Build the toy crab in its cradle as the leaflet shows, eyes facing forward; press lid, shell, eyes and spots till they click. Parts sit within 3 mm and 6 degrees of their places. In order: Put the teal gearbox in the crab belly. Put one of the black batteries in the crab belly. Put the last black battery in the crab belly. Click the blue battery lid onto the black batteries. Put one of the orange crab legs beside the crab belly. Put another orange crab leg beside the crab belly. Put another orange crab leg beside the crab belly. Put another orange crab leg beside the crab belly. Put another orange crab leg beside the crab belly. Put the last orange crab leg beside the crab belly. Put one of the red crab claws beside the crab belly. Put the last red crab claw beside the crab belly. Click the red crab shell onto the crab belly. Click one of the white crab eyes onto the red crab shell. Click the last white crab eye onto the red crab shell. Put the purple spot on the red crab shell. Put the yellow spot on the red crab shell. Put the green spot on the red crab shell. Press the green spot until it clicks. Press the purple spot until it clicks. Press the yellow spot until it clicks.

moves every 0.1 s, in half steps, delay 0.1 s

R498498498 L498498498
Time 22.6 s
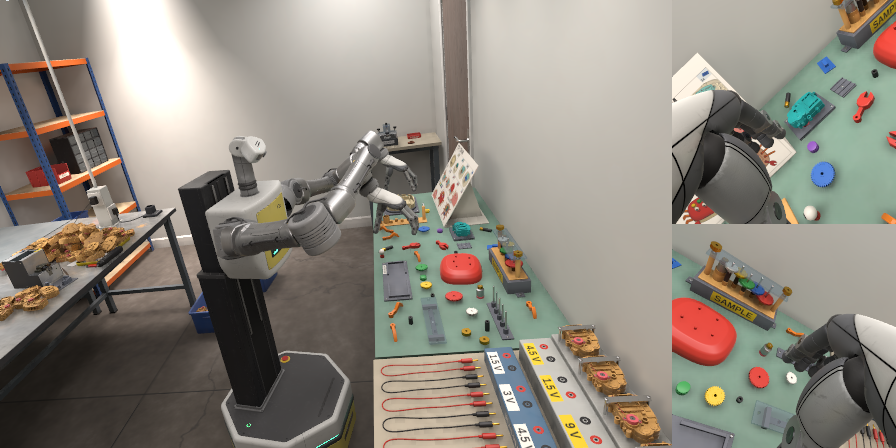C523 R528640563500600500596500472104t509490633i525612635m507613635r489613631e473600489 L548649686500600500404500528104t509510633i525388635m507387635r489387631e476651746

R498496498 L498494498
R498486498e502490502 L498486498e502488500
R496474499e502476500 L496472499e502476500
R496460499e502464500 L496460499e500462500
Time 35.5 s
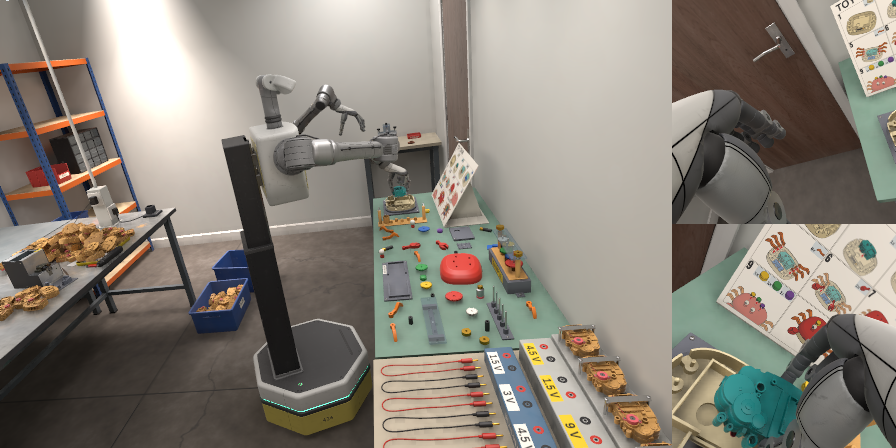C523 R558676758499600501600501490035t513514634i517583635m507548567r489547560e535602675 L508607815500600500404500473104t509510633i525388635m507387635r489387631e415608828

R507522505t501529495
R501514496t501529495
R501504496t501529494
Rt501529494
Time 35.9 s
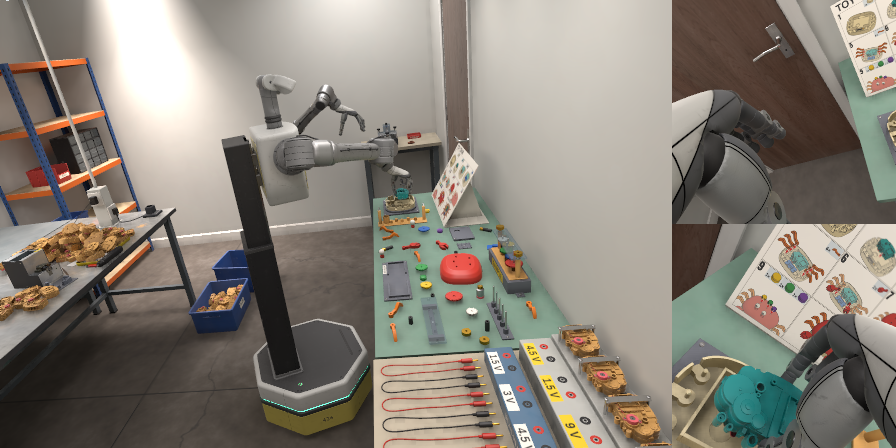C523 R560681761500600502600500491035t513514634i517583635m507548567r489547560e532605678 L508607815500600500404500473104t509510633i525388635m507387635r489387631e415609828

Rt501529494
R497498496t501529495
R497502496502502498500t501529495
R497508496t501529494
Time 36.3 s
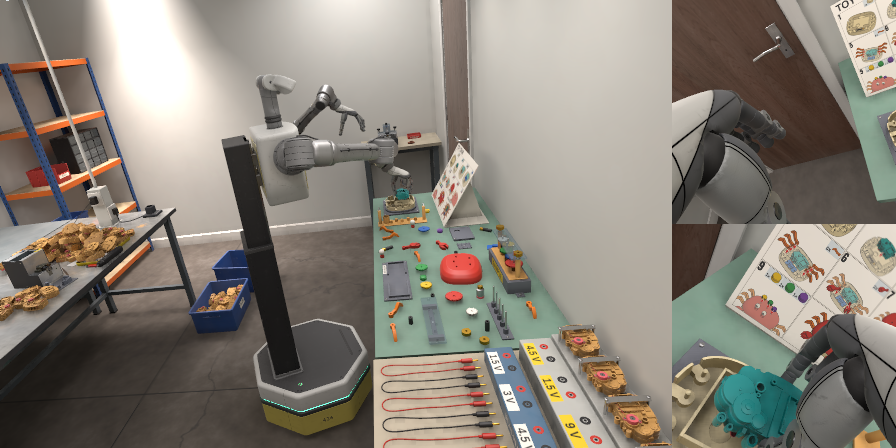C523 R561681761500600502600500491035t513514634i517583635m507548567r489547560e532605678 L508607815500600500404500473104t509510633i525388635m507387635r489387631e415609828

R498512498502502500500t501529494
R500514498t501529494
R500516498t501529495
R497518496t501529495
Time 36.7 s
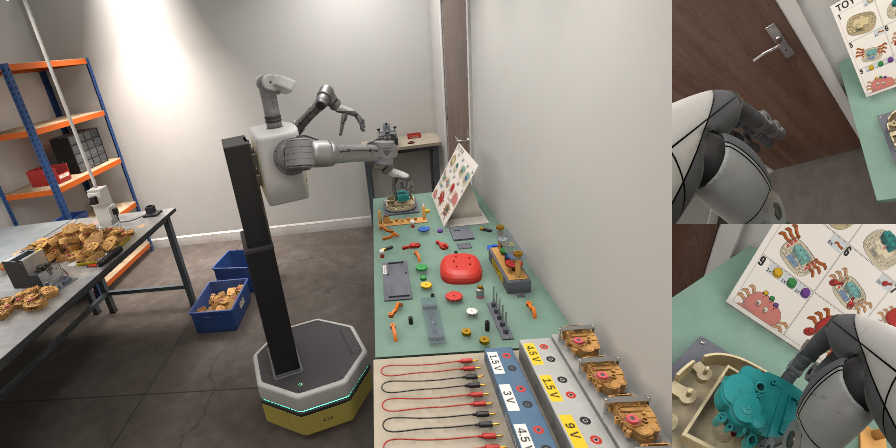C523 R561684761501600503599500489035t513514634i517583635m507548567r489547560e531606678 L508607815500600500404500473104t509510633i525388635m507387635r489387631e415609828

R497516496t501529494
R499512496t501529494
R499510496t501529494
R499508496t501529495
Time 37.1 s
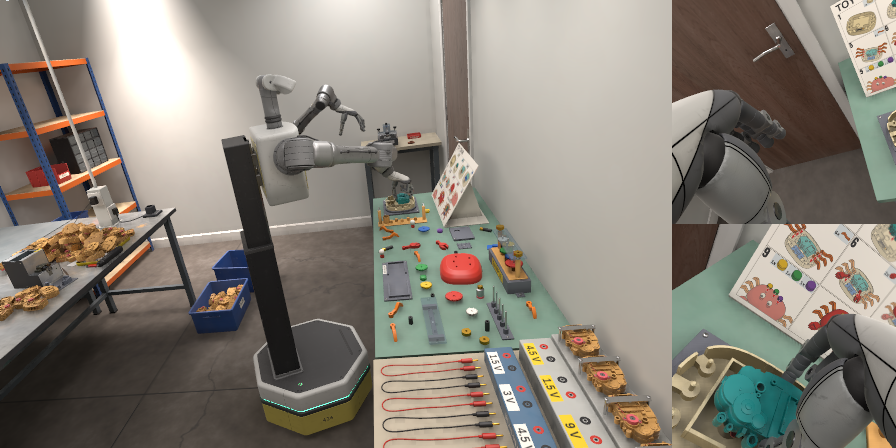C523 R561688761501600503599500489035t513514634i517583635m507548567r489547560e530609678 L508607815500600500404500473104t509510633i525388635m507387635r489387631e415609828

R498506498t501529495
R498504498t501529494e492514503
Rt501529494
R497502496t501529494
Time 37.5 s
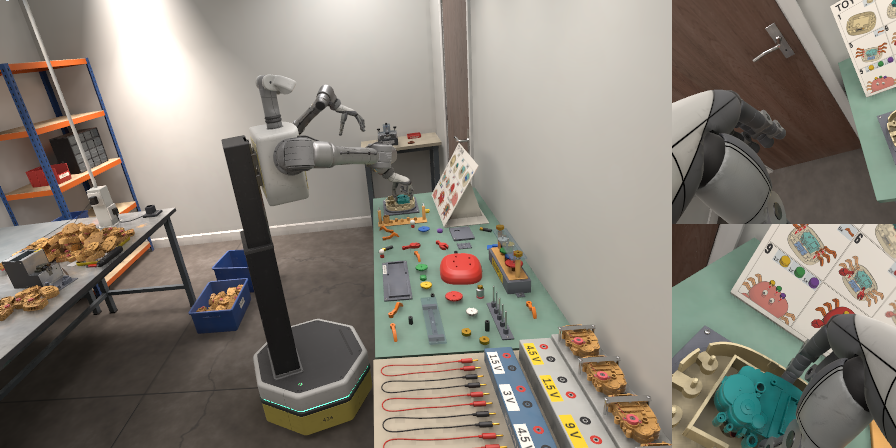C523 R561689761501600503599500489035t513514634i517583635m507548567r489547560e530610679 L508607815500600500404500473104t509510633i525388635m507387635r489387631e415609828

Rt501529495
Rt501529495
Rt501529495
Rt501529494
Rt501522496i502478495
Rt500508499i500492499
Rt500499500i500501500
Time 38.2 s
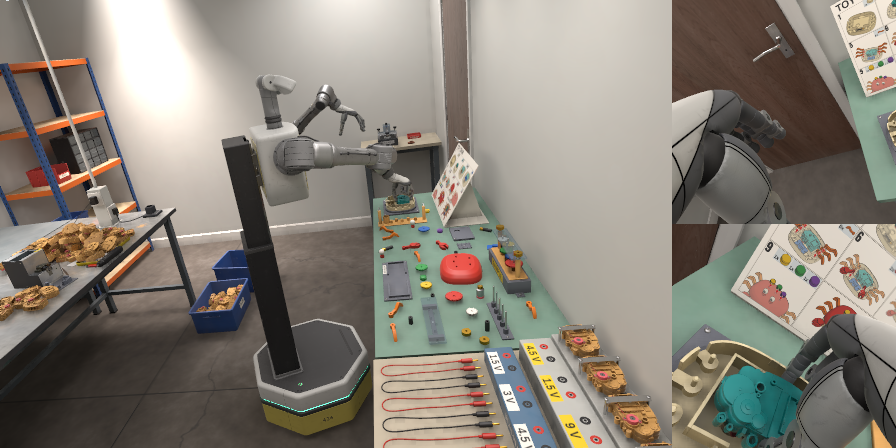C523 R561690761501600503599500489036t512513634i517583635m507548567r489547560e530611678 L508607815500600500404500473104t509510633i525388635m507387635r489387631e415609828

hold
Ri500501500
Rt500499500
Rt499498500i500502500
Rt499497500i500503500
Rt500498500
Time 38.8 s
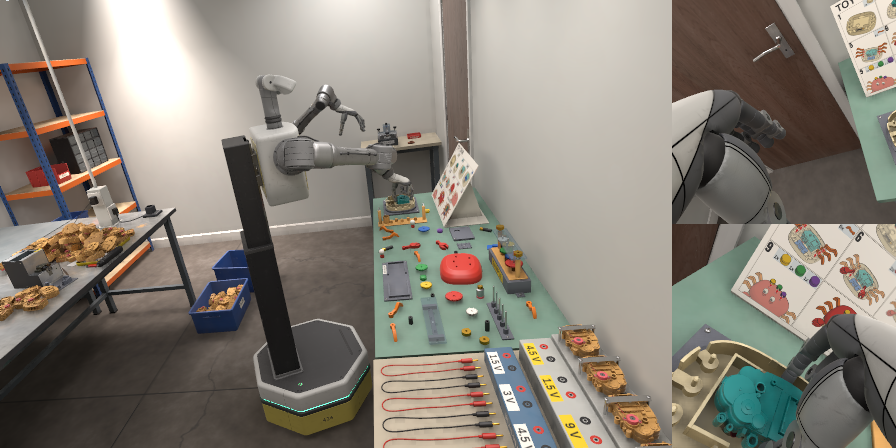C523 R561690761501600503599500489041t512510634i517586635m507548567r489547560e530611678 L508607815500600500404500473104t509510633i525388635m507387635r489387631e415609828

R499494496t500501500i500502500m500499505r500498504
R500490498t501503500m500498508r500499505
R500480498m500498508r500499506
R497470496m500500507r500499506
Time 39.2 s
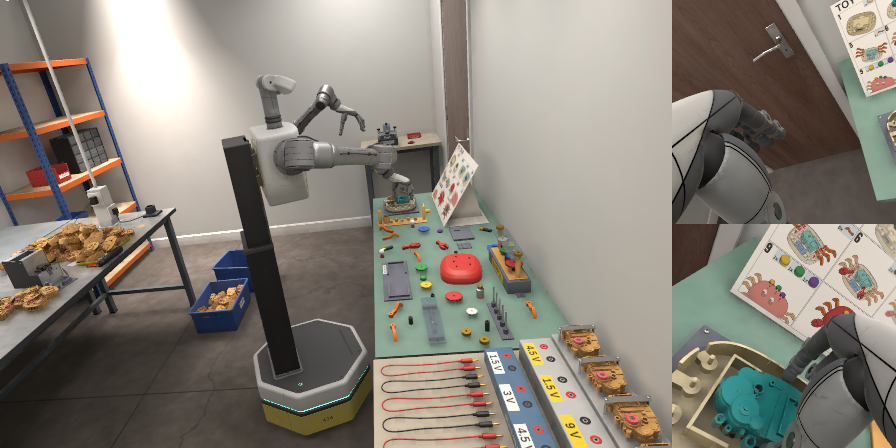C523 R561689761501600503599500489040t512511634i517589635m507547574r489546564e530610678 L508607815500600500404500473104t509510633i525388635m507387635r489387631e415609828

R497458496
R497452496r500498503
R500458498i499501500m500500501r500499502
R499470496m500500501
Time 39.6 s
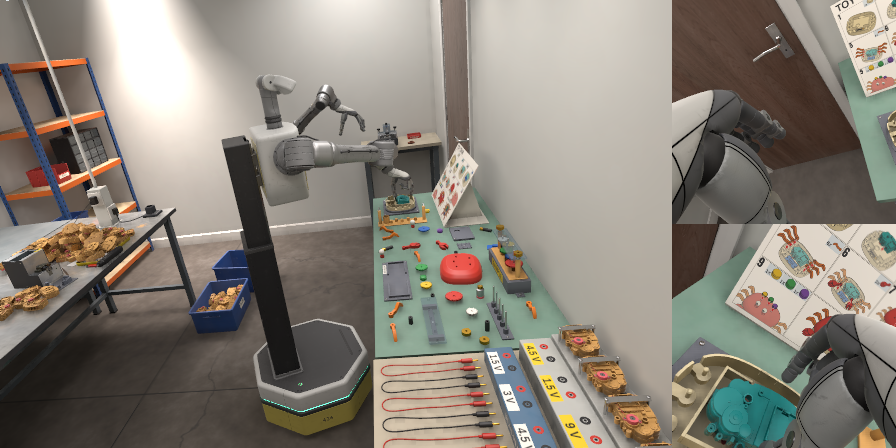C523 R561682761501600503599499489040t512512634i517589635m507547579r489544569e532606677 L508607815500600500404500473104t509510633i525388635m507387635r489387631e415609828

Rr500500501
Rr500500501
R498498498
hold
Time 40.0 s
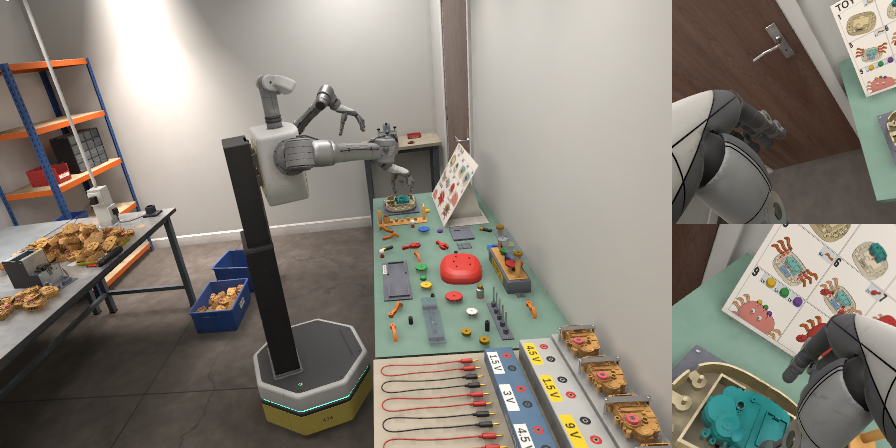C523 R561678761501600503599500489040t512512634i516589635m507547580r489543571e533604677 L508607815500600500404500473104t509510633i525388635m507387635r489387631e415609828

R497496496t499497500i500503500
R496488488500506500500t499494500i500506500
R492478477500514500500t499492500i501508500
R484478450500532500500i500506500
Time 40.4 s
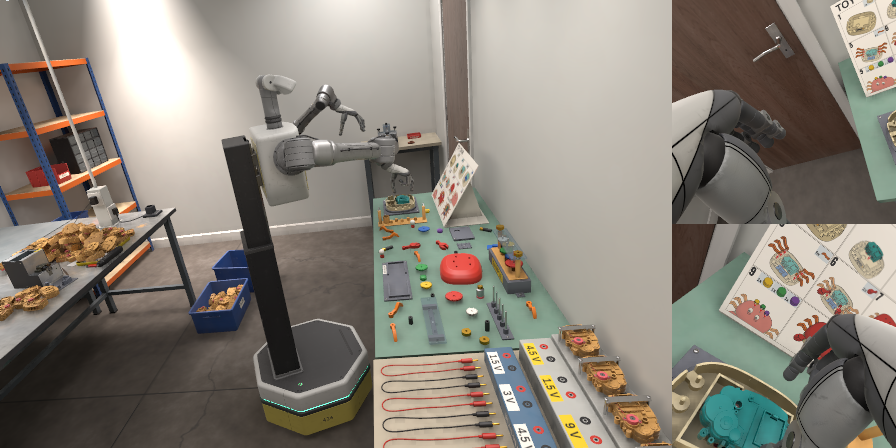C523 R560676759501600503599500485048t511507634i516595636m507547580r489543571e534603676 L508607815500600500404500473104t509510633i525388635m507387635r489387631e415609828

R473486421500552500500i500503500
R465494394500570500500e518494473
R461498379498580502500e521470477
R460498373496584503500e521458478
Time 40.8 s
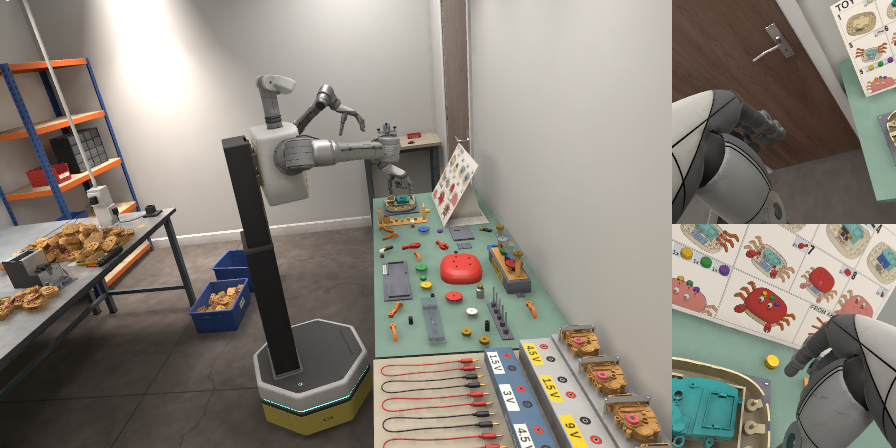C523 R554675740502600504583500444052t511504634i516598636m507547580r489543571e538600670 L508607815500600500404500473104t509510633i525388635m507387635r489387631e415609828

R460498373496586503500e523458468
R459498371497586505500e526462459
R461498368497586505500e528458449
R461500370497586505500e528458445
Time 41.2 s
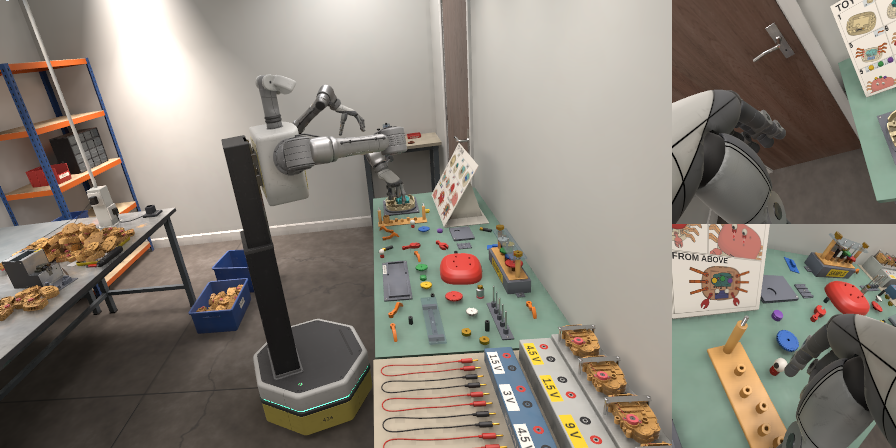C523 R547675718503600502544501410052t511504634i516598636m507547580r489543571e543593663 L508607815500600500404500473104t509510633i525388635m507387635r489387631e415609828

R459498371497586505500e531476424
R459500371499588504500e532506398
R459500371499588504500e530520372
R459506369499586506500
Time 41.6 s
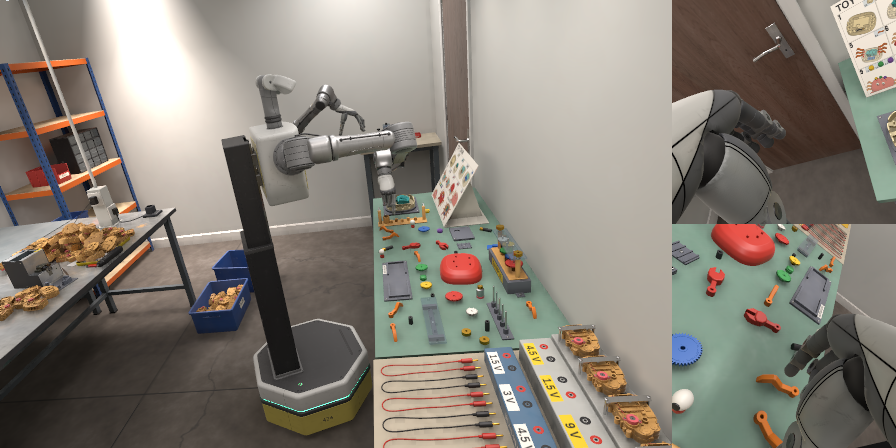C523 R538675689503600501477501403052t511504634i516598636m507547580r489543571e551589640 L508607815500600500404500473104t509510633i525388635m507387635r489387631e415609828

R459512371501586504500
R459534371501586504500
R460554373501584504500
R462560385501578504500e468554347
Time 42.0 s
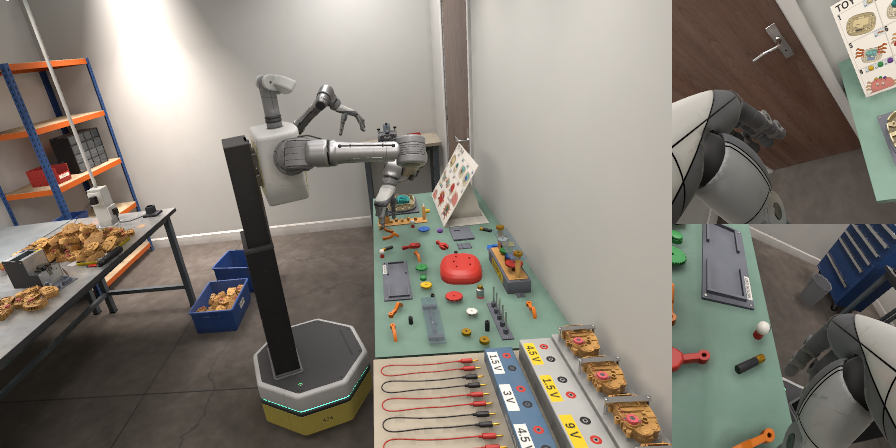C523 R531679666502600501432502427052t511504634i516598636m507547580r489543571e552593616 L508607815500600500404500473104t509510633i525388635m507387635r489387631e415609828

R468552400500566502500e461544366
R477534431500544502500e470522412
R488514461500524502500
R494502487
